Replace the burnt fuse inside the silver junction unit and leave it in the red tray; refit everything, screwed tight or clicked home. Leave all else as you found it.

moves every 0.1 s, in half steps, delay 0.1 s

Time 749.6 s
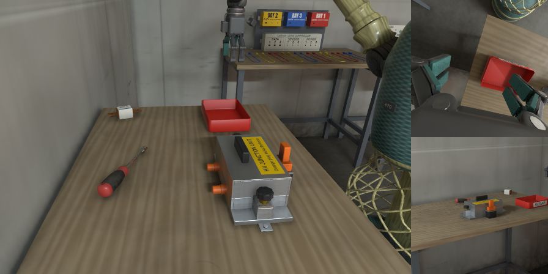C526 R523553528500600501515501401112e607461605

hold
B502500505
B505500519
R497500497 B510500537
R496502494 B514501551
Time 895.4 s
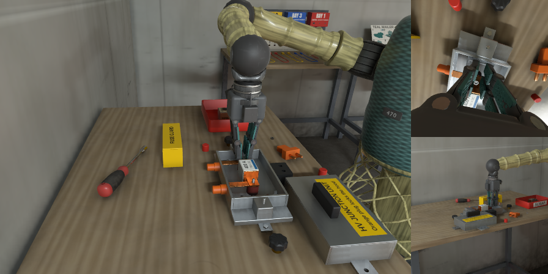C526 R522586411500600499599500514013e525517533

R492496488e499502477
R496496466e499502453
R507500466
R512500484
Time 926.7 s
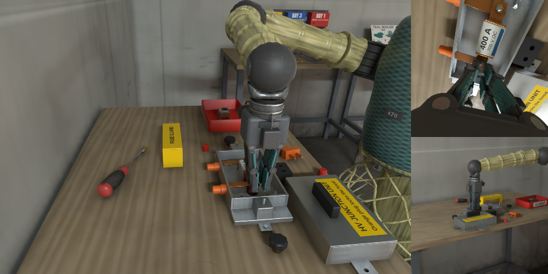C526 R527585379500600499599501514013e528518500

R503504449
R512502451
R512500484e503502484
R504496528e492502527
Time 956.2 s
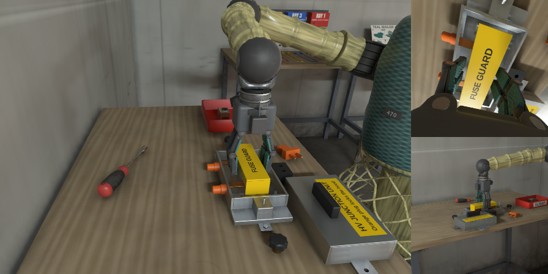C526 R524585393500600500599500514064e526516514

R536444466
R557458446e517474448
R566478436e517488437
R569492433500500500480e519492434
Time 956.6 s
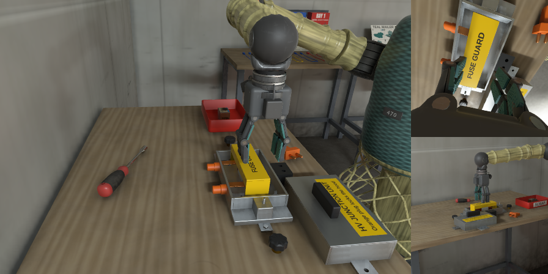C526 R531574387500600500599500514064e529510508

R572498433e522492431
R574498432e523492429
R572500433e525494431
R559500443e522498442
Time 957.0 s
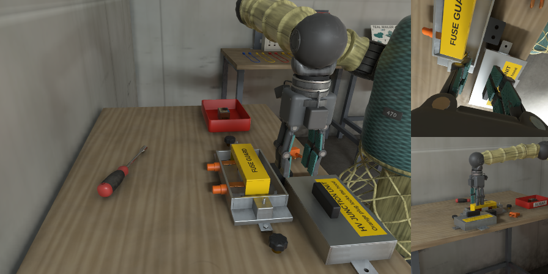C526 R546573373500600501599500514044e534508493

R543500461
R527498476
R515498486
R505500494
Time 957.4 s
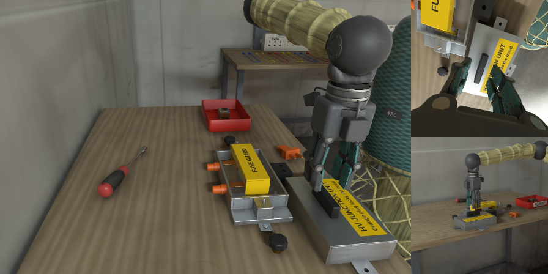C526 R556573363500600500599500514044e538507483

R501500499
hold
hold
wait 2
R500526500500500500490
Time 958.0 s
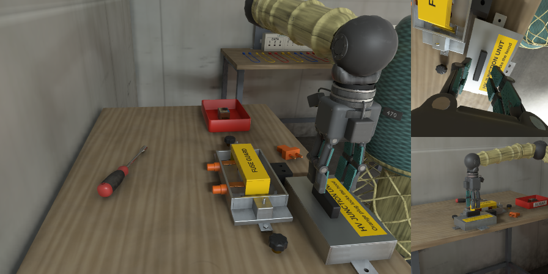C526 R557573362500600500599500514044e539507482

R499550501e490526499
R499556501e489532498
R497544500
R500524500
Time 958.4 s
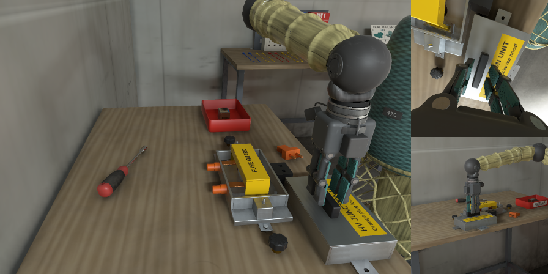C526 R557582363500600500599500514034e537512482

hold
hold
R500500500500500500466
hold
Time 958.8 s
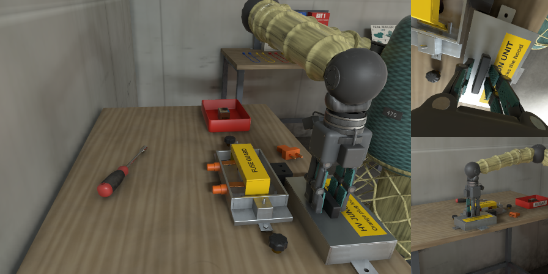C526 R557585363500600500599500514034e537513481

hold
hold
hold
hold
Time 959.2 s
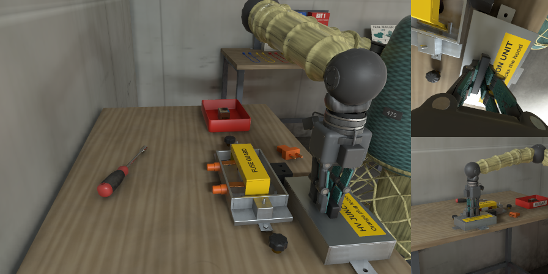C526 R557585363500600500599500514016e537513481

R503474500
R500446500e506478505
R495416506e506468514
R482408516e505462524
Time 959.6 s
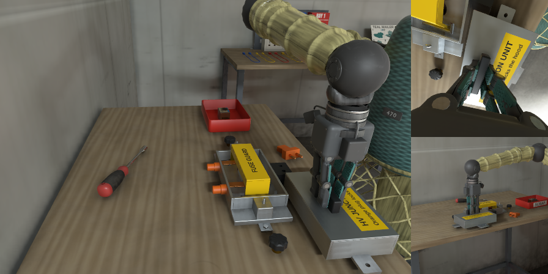C526 R557580362500600500599500514016e537510482

R458424535e495470541
R438448551e483488558
R423474562
R420488565
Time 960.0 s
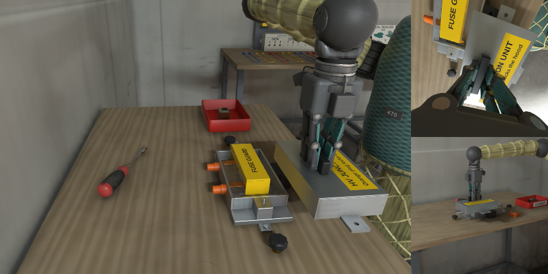C526 R549564369500600500599500514016e536505490

R421494566e478506566
R423498565e478514566
R421506564e481516560
R425512559e485514556
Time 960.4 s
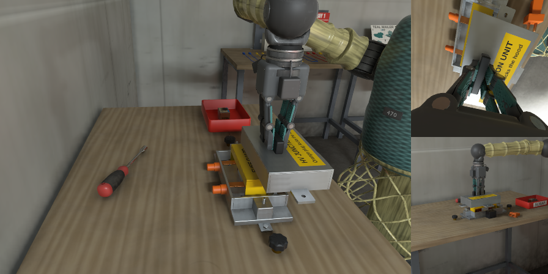C526 R531563383500600500599500514016e531506505

R451522539e488516537
R477528520
R493524505
R497510503
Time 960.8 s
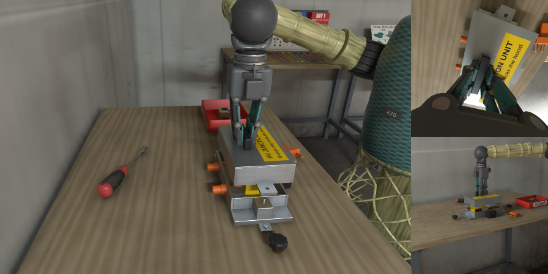C526 R520568392500600500599500514016e529509513

hold
hold
hold
hold
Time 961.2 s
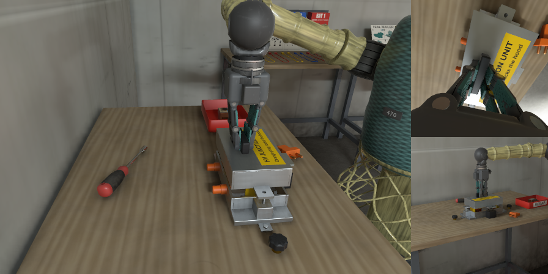C526 R519569393500600500599500514016e528510514

hold
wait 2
R501506501499500499500
R501512501498500496500
R501514501
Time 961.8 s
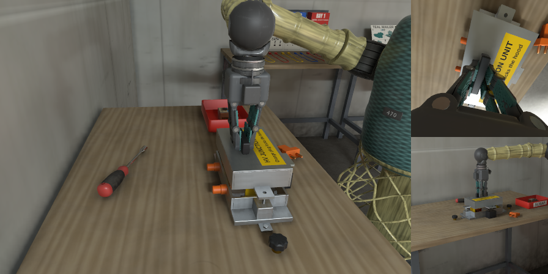C526 R519570393500600500599500514016e528510514

R501512499
R501506499
hold
hold
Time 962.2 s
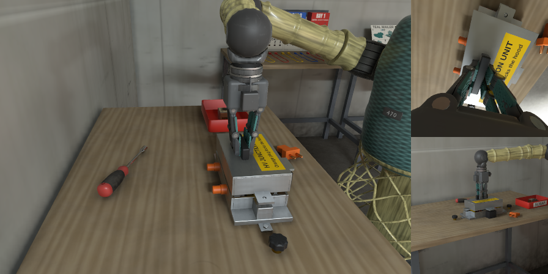C526 R519573393501600499599499514016e528512514

R500506500
R501514499e496514502
R501512499
hold
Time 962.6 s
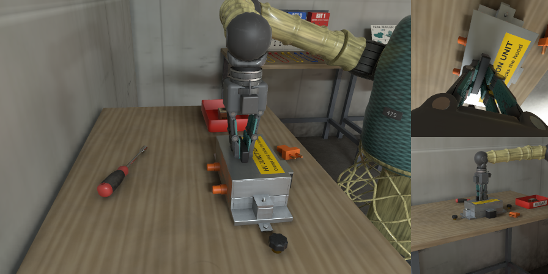C526 R519575393501600500599499514016e527513514

hold
R500498500500500500500
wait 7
R500500500500500500514
hold
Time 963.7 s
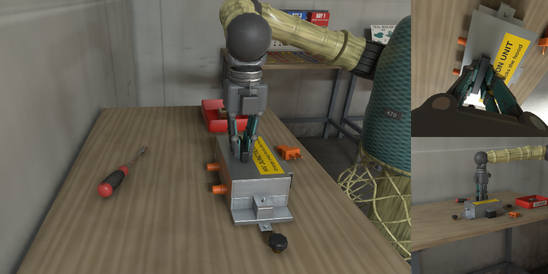C526 R519575393501600500599499514016e527513514

hold
hold
R501494499
R503476500
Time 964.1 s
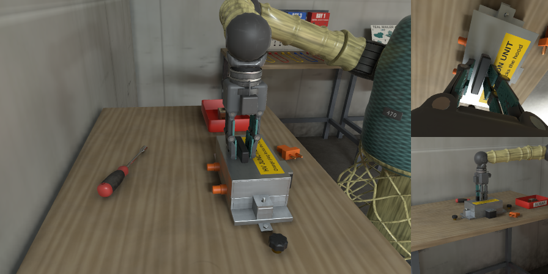C526 R519575393501600500599499514030e527513514

R504456493
R508444470e513478471
R514444443499500501518e517480445
R521464420e520488424
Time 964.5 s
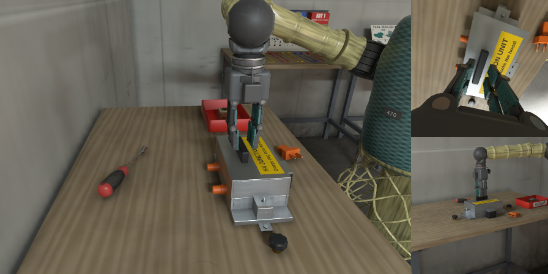C526 R520567390501600499599499514030e529509511

R524484408e524496408
R525500404e526504402
R523508405e528510404
R523516405e530514406
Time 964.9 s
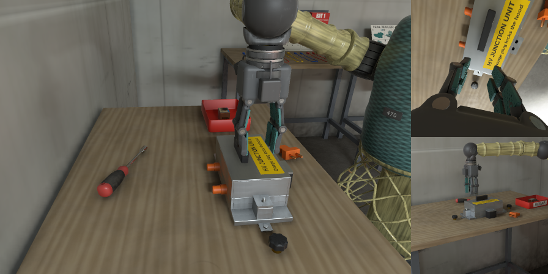C526 R525562372501600500599499514048e534508493

R523524405500500503500e535518405
R522536410e536524409
R520550418e533534419
R516566434e523542435
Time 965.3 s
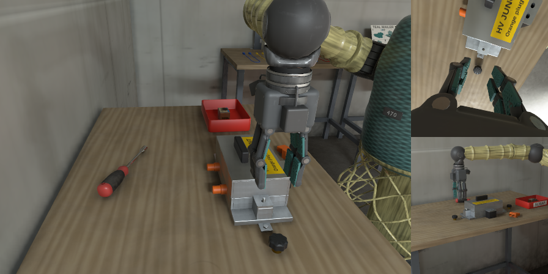C526 R530567351501600500599499514048e542512472

R512574451e514542451
R506564473e504534474
R501544490e498522490
R501524499e496514499
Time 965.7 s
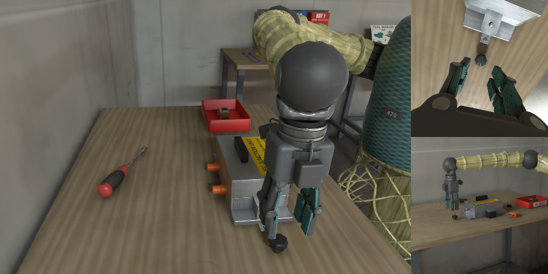C526 R532581340500600500599500514048e545521461

R501512499e497506500
hold
hold
hold
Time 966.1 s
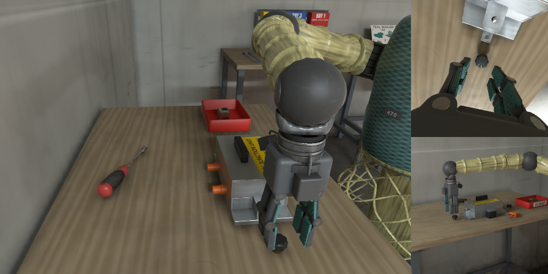C526 R533584340500600500599500514048e545522460

hold
hold
R499518501
R499536501
R499542501
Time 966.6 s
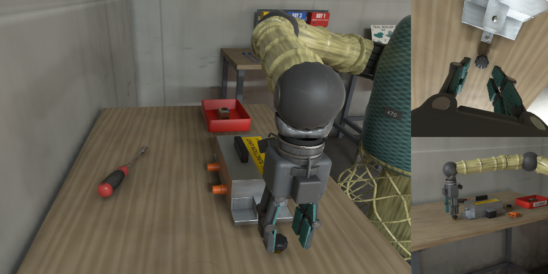C526 R532587340500600500599500514048e545523461

R500536500
R500518500
R500506500
Re497508503
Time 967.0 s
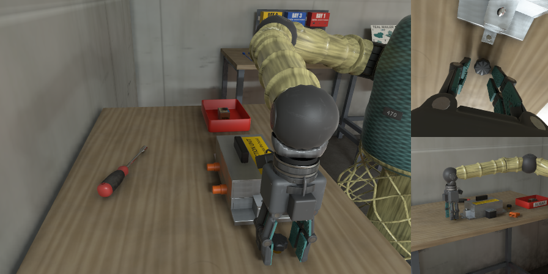C526 R532593340500600500599500514048e544526460

R501500501500500500471
hold
R500498500
hold
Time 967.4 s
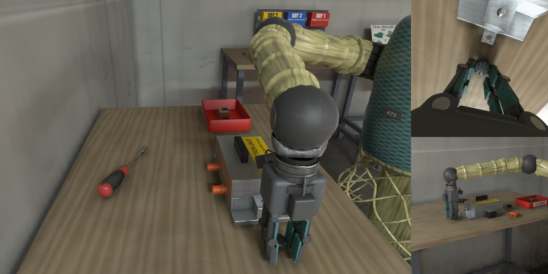C526 R532593340500600500599500514030e544527461

hold
hold
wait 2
R500474500
R500448503
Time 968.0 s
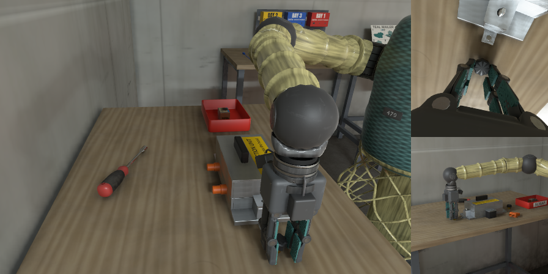C526 R532593340500600500599500514030e544527461

R499420513500496500500e502462513
R497410524500490500500e497458524
R494418546500480500500e485458543
R492436566500474500500e474464565
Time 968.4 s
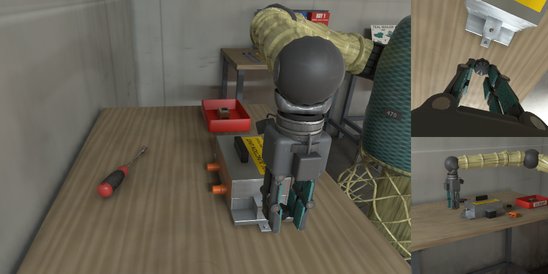C526 R532576344500600499598500519030e544519464

R490474577501470499500e464484576
R490510574501470499500e463500571
R494536546501480499500e473516545
R498540514
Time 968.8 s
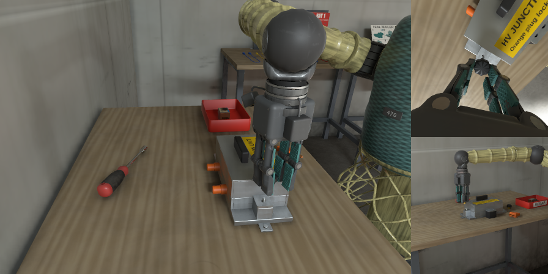C526 R529572359500600500592501539030e537514479

R501530499
R501514499
R500504503
hold
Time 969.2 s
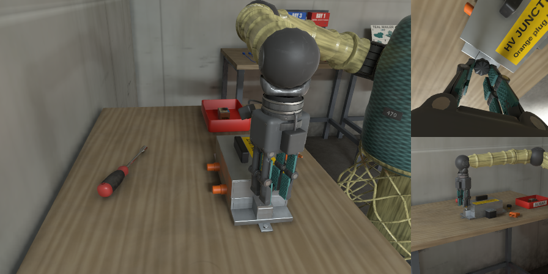C526 R530578360500600500591500540030e535517481

hold
hold
hold
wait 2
R500508500
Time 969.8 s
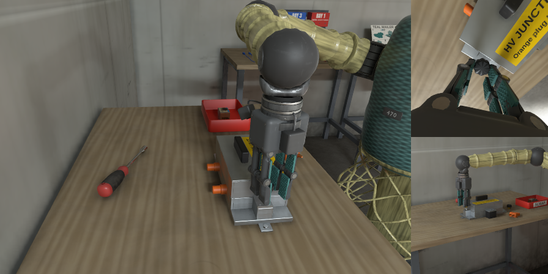C526 R529578360500600500591500540030e535517481

R500516500
R500514503
R500506503
R499502501
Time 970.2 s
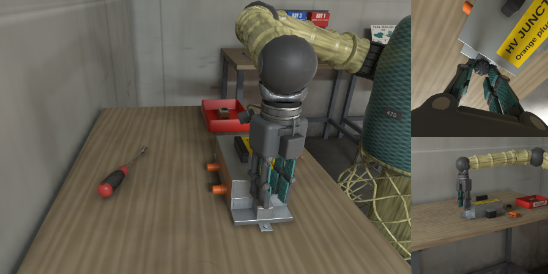C526 R529580360500600500591500540030e535518481

R496502496
R498502493
R503502494
R506502500
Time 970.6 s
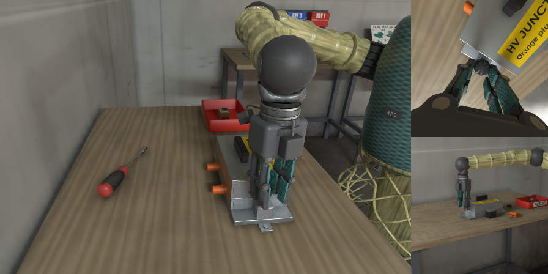C526 R529580359500600500592500540030e535518480

R506502503
R502504504
R496504502500504500500
R493502499500528500500e500502500
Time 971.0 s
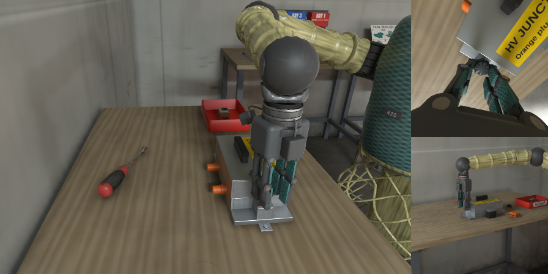C526 R530581360500600500592500540030e535518481

R490502499500556500500
R489502498500568500500e504490498
R490500499501566501500e504490498
R493498499501540501500
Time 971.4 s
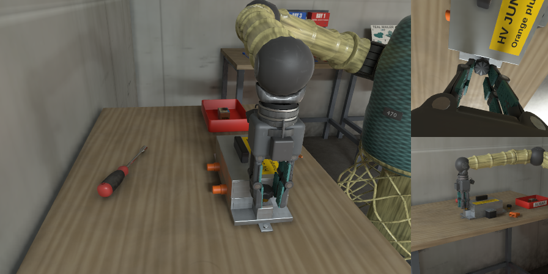C526 R528581360501600500600499502029e536517481

R497494500500514500500
hold
hold
R500498500
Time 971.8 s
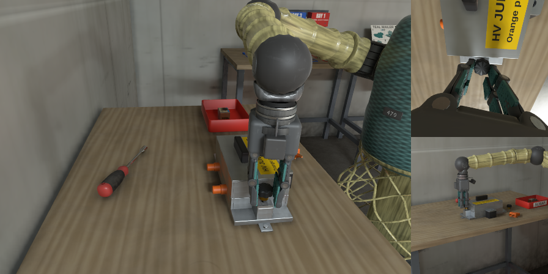C526 R527580360500600500599500490029e536516480

hold
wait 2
R501496499
R501492499
hold
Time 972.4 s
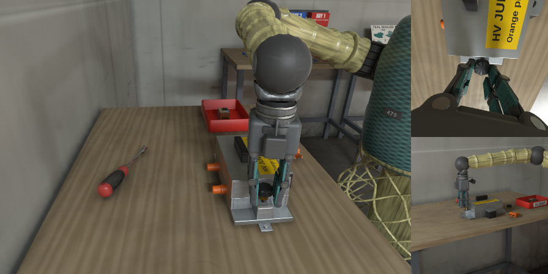C526 R527580360500600500599500490029e536515480

hold
hold
R501500501500488500500
R504500501500474500500
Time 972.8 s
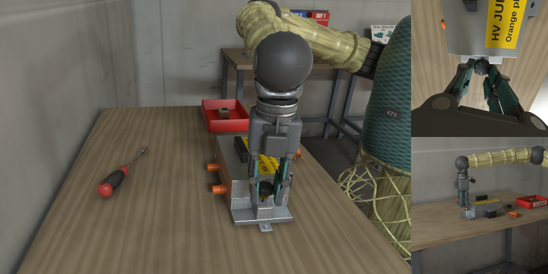C526 R527579359500600500599500490029e536515480

R507500501500460500500e496512502
R507500501500450500500
R507500501500450500500
R507500501500456500500
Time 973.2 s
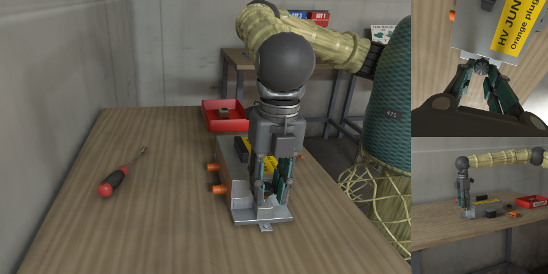C526 R529579360500600500598500518029e536517481

R506504500499470501500e496510502
R501508499500486500500
R497508497500496500500
R497504494
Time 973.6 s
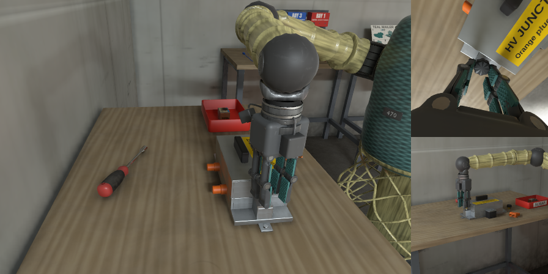C526 R530580360500600500592500540029e535518481

R503502497
R507502501
R507502507
R502502510
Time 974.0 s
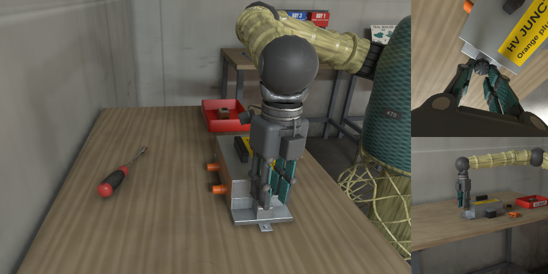C526 R530580359500600500592500540029e535518480

R495500506
R492500503
R494500500
R496502499501504501500
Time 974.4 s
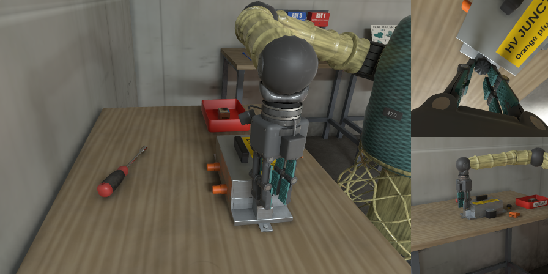C526 R530580360501600499592500540028e535518481

R494502497501528501500e503498494
R490500499501556501500
R487500499501568501500e506488500
R489500501501566501500e504492498
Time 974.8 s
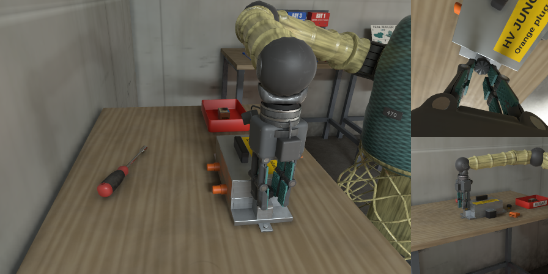C526 R529581359501600500598499520028e535517481

R493496502501542501500
R496492502
hold
hold
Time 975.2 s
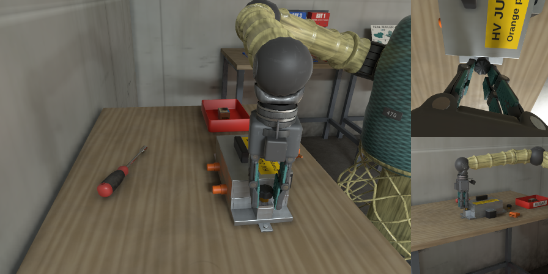C526 R528581359500600500599500490028e536516480

hold
R499496501
R500498500500500500514
R500500500
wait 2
